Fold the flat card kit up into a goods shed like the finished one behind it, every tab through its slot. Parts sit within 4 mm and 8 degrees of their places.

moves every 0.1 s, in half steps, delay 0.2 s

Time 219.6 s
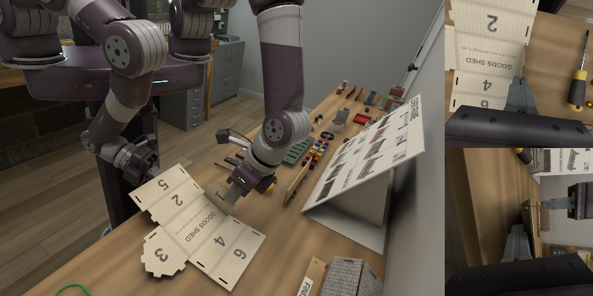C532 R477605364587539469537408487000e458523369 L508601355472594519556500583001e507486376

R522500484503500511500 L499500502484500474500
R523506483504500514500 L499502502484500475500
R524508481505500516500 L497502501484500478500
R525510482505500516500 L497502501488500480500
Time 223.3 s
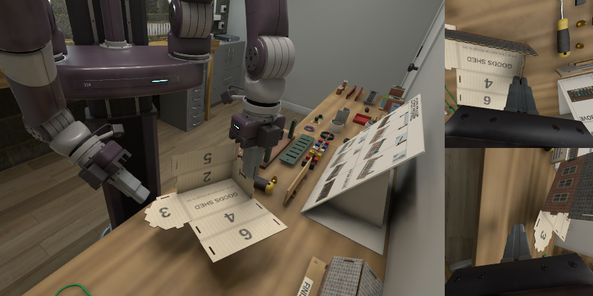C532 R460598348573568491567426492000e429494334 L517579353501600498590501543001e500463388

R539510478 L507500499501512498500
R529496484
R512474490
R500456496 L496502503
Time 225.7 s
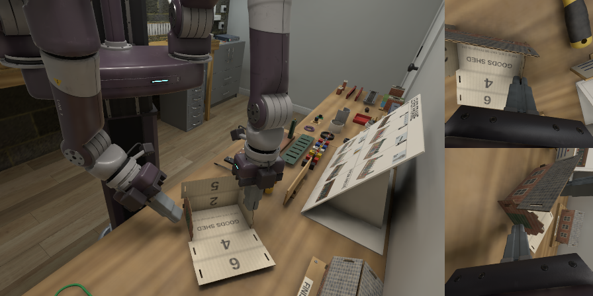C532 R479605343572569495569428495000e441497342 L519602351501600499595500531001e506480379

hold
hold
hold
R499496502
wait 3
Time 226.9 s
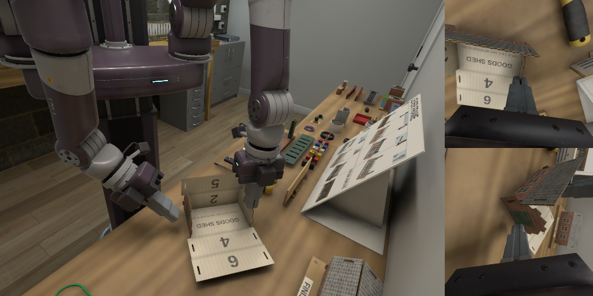C532 R478603342572569501569428501000e436494338 L519598351500600498597500526001e504476381

R490486459500462500500 L496424486500528500500
R500496470500462500500 L496436486500530500500
R507508486499464502500 L494450486500530500500
R522510500499474502500 L493472487500526500500
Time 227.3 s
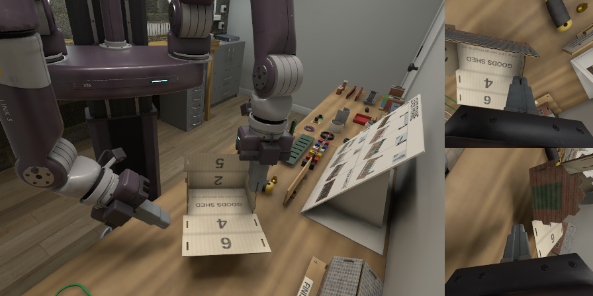C532 R475600333569569521566428520000e428492331 L519582348500600497600500507001e501466386

R535506512500484500500 L496488491500520500500
R531496514 L498498495500514500500
R517482511 L496500498500510500500
R502470505 L495500497500512500500
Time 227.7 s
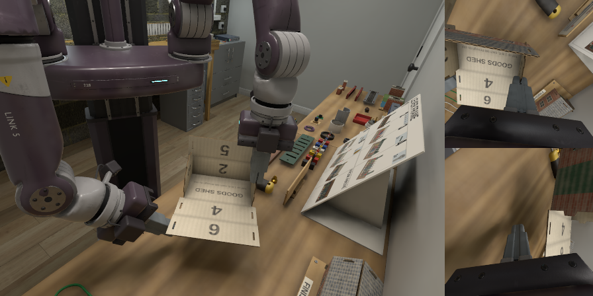C532 R480602333564570532562428531000e432495332 L518577345500600497599500489001e499465386

R491462504 L492498494500516500500
R487450511502500496500 L491500491500522500500
R489448521505500491500 L491508491501524498500
R491470525506500489500 L490526493501524498500
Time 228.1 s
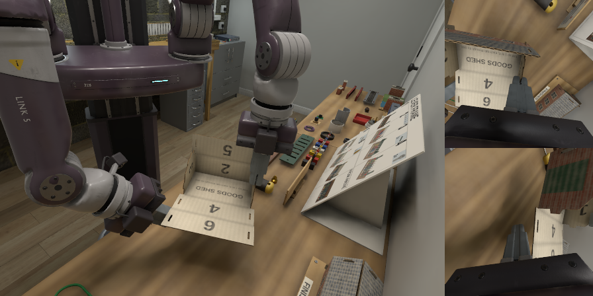C532 R480595334565569531562428530000e431488333 L517577343499600497598500479001e499465385

R495500527506498489500 L492542494501522498500
R507528522505498491500 L495560497501514498500
R522548514504500493500 L498570499
R541558504 L499572502
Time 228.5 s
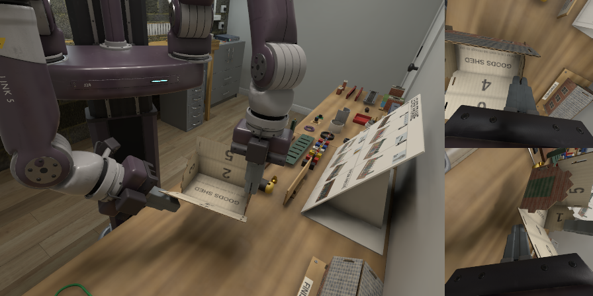C532 R479592339569563534557423528000e430490333 L515583341499600498593501464002e500471381

R556554498 L499568502498500499500
R560542498 L499554502
R555528499 L499536502
R538514504 L496518503
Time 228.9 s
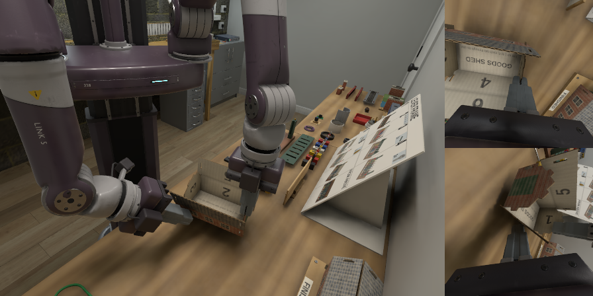C532 R489604339570562536555421527000e437503334 L515598341499600498593501462002e502482376

R521506511
R512506515
R509510516
R507510513
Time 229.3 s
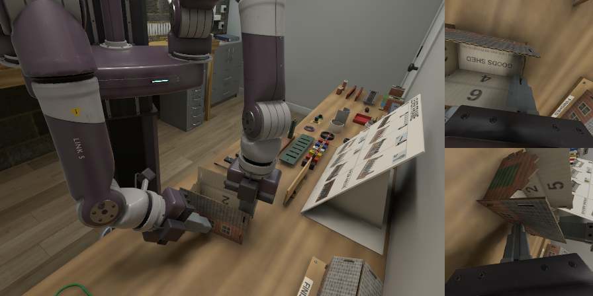C532 R495607340570562535555421527000e441506336 L516602341500600498592500462002e502483375

R502508505 L496500498
R496506491
R491506479
R490502481
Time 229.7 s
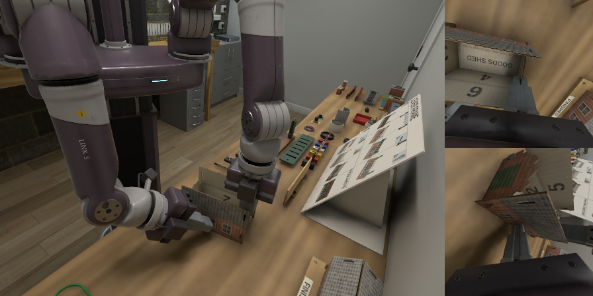C532 R496608340571561535555421527000e441507336 L516602342500600499592500461002e502484375

R493498492
hold
hold
R469472506500502500500 L499496502
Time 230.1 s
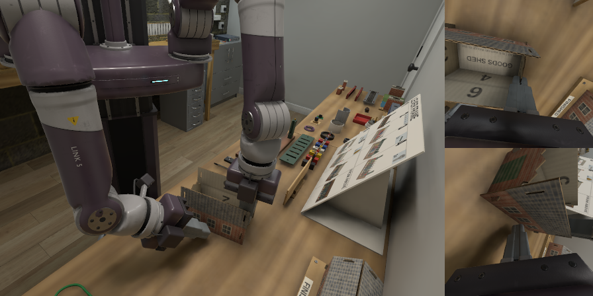C532 R495609337571562535555421527000e440508335 L515602341500600498593500462002e502484375

R438446510499504502500 L499492502499496502500
R420436514499508502500 L502490505499488502500
R421442517498512504500 L503490511497478501500
R432454514498516504500 L508494515498470499500
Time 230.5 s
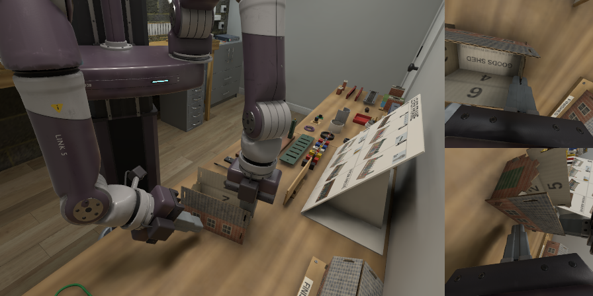C532 R487602338571562533556422526000e434497333 L516601341499600498593500464001e502483375

R449470511500518504500 L509496516500466500500
R467482512500518504500 L509498516500464500500
R480486517500516504500 L509498516500464500500
R489490521500516504500 L508498520500464500500
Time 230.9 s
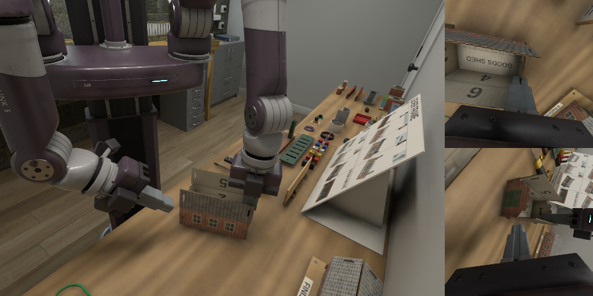C532 R474593341573564523561424520000e428487334 L517600344499600497599500486001e503481377

R493492526500518504500 L505498521500464500500
R497494528498518504500 L503500520500464500500
R501494528498518504500 L503500520500462500500
R505494525500516504500 L500498521500464500500
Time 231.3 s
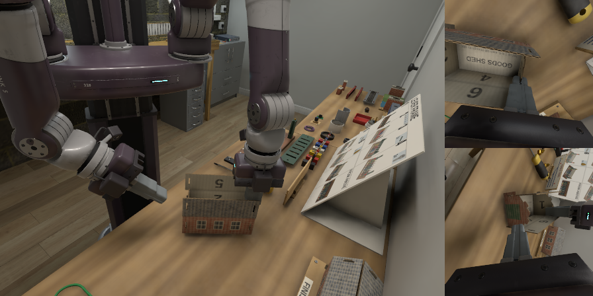C532 R472591345573567513566426511000e430484338 L519600348500600497599500513001e505480378

R507494522500516504500 L499496520500464500500
R509494521500516504500 L499498520500464500500
R512494520500516504500 L498498521500464500500
R524494524500516504500 L496498520499464502500
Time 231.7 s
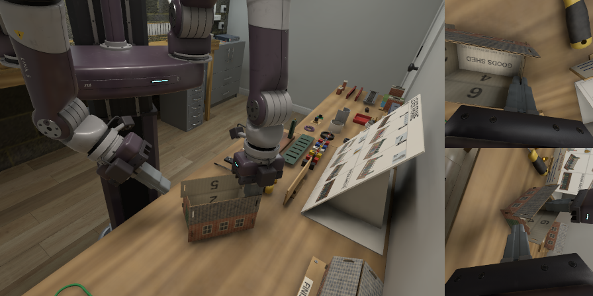C532 R473591350572569504569428503000e436482344 L519600352501600498592500539001e505479380

R536498526500516504500 L495498518499464502500
R559500520499512502500 L494502515502474501500
R573502511500506500500 L497504510500484500500
R559504495 L498508504500494500500
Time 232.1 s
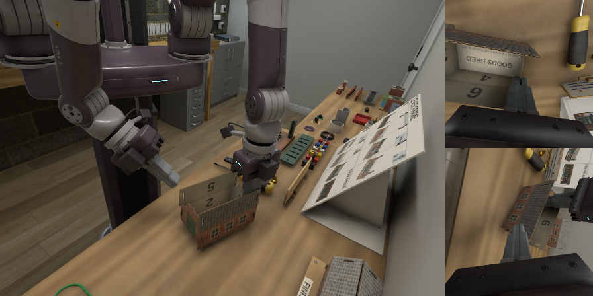C532 R479590355569572496572431495000e445480355 L519600356501600498578500562001e505478381

R537506481 L497508501
R523508474500500500500
R519508476
R513504484
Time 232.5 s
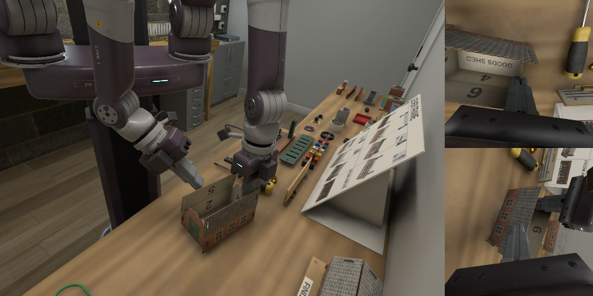C532 R491592353569572495572431494000e448481357 L519602356501600499576500565001e506479380

hold
R498498499
hold
hold
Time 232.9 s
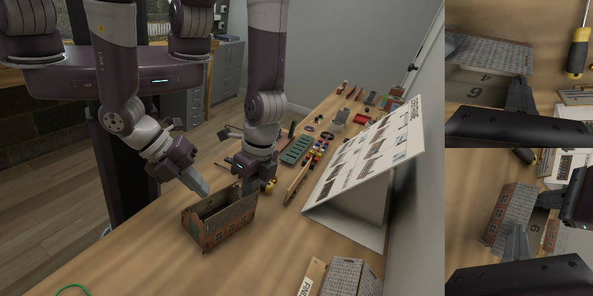C532 R493593350569572495572431494000e448482357 L519602356501600499575500566001e506479380

R499506497
R501512494
R500512496 L498502504497502501500
R501506498
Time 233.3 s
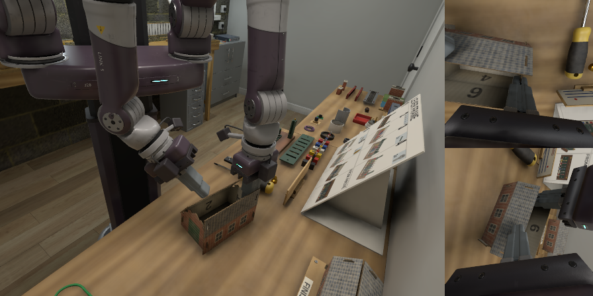C532 R493594350569572495572431494000e448484356 L519602356501600499575500566002e506479380

R500504500 L498502504496502503500
L498502504
R499504502 L500500504496500503500
R499504502
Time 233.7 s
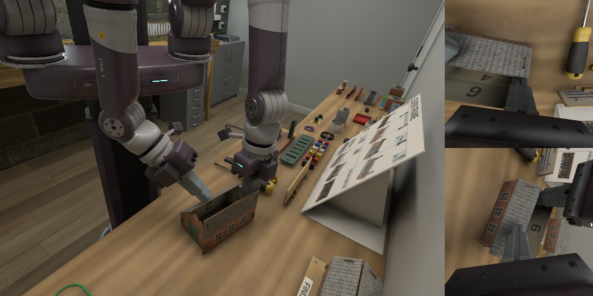C532 R494595349569572494572430494000e449485356 L519602356500600497575502566002e506479381

R497506501 L496500503501502498500
R497510501 L495500502503502495500
L496500500
L496500500501502498500
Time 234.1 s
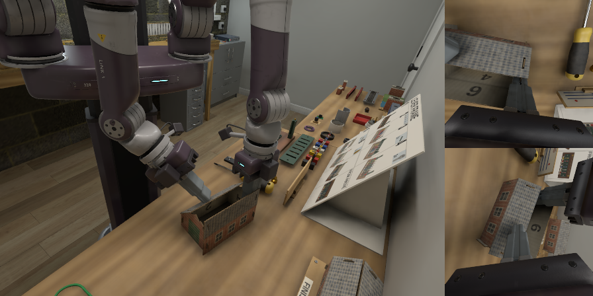C532 R494595349569572494572430494000e449486355 L519602356500600498575501566002e506479380

hold
hold
R498508504
R498514504 L496500500498500499513
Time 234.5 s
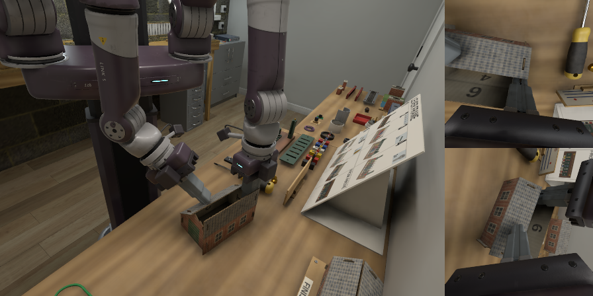C532 R494596348569572494572430494000e449486355 L519602356501600499575500566001e506479380

hold
hold
L499500502500502500500
L499494502
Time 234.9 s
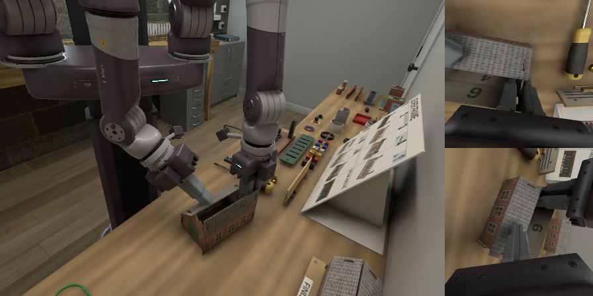C532 R494596348570571494571430495000e449487355 L518602356502600498575500566014e505479380

L499462502
L497428501499500502500
L496418495497498510500
L497426485497498519500
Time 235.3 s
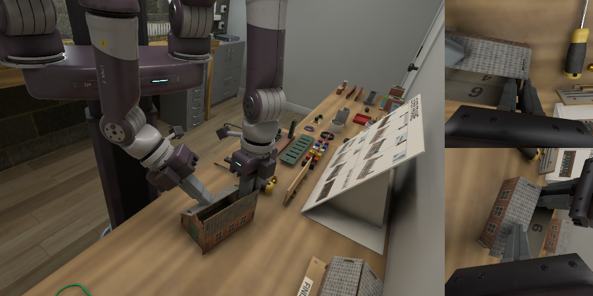C532 R494596348570571494571430495000e449487355 L518597356502600498576500565014e504473383

L504454466496500529500
L511478449493500535500
L508496446492498537500
R495510504 L500506448492498537500
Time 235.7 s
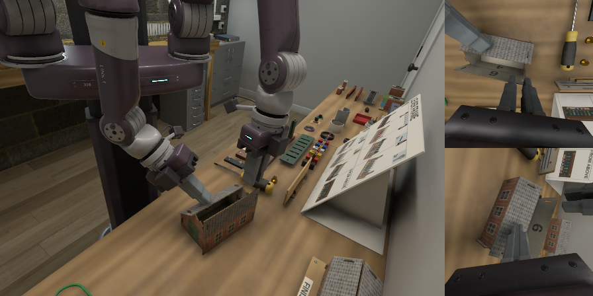C532 R494596348570571494571430495000e449487355 L518585352486599495574514566014e508470387

L490518454489498537500
L482526461490498536500
L476530476492498528500
L472528492494498520500
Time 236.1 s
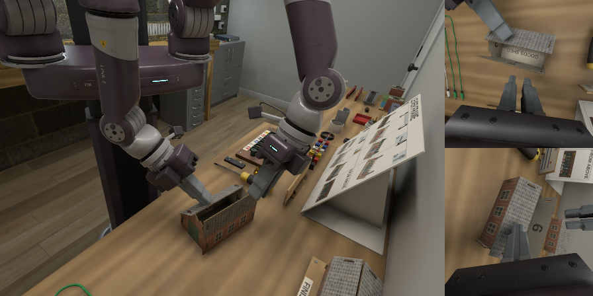C532 R494596348570571494571430495000e449487355 L518587341461591489566536566014e516482383

L474516511
L475506521498500504500
L475502525
L474504527
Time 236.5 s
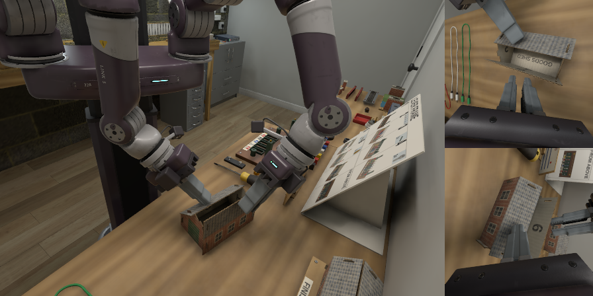C532 R494596348570571494571430495000e449487355 L513592341450586486561546565014e517486382

L477508526
L483512520
L486516513
L492516507
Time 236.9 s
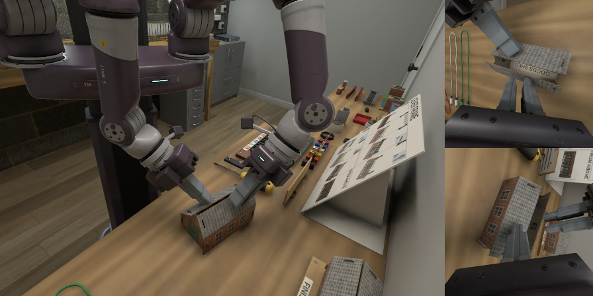C532 R494596348570571494571430495000e449487355 L509593345450585486561546565014e516484383

R496512503 L496516503
R496514503 L498514499
L498514499
L501512498
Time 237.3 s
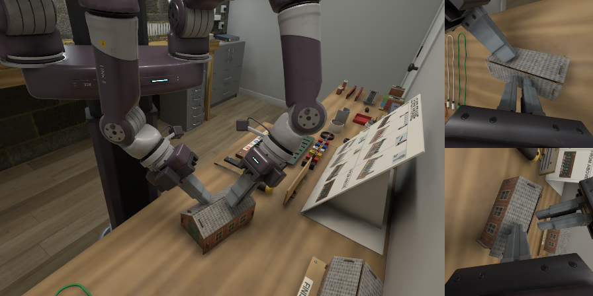C532 R494597348570571494571430495000e449487355 L507595347450585486561546565014e517486383

hold
hold
R494504503 L503500499
R489490503 L505486503500500496500
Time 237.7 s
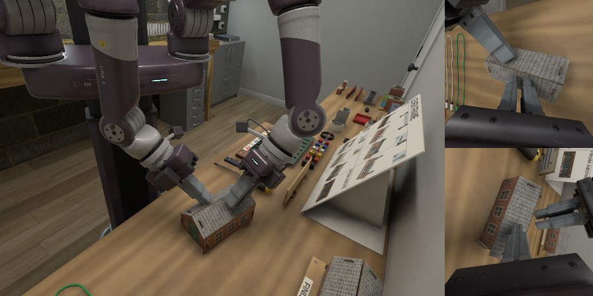C532 R494597348570571494571429495000e449487355 L507596347449585487560546565014e517487383

R479468505 L516466513503500486500
R470446505500500500540 L526448523505500473540
R462438507500500500540 L528440528507500465540
R463438505500500500540 L529438527508500463540
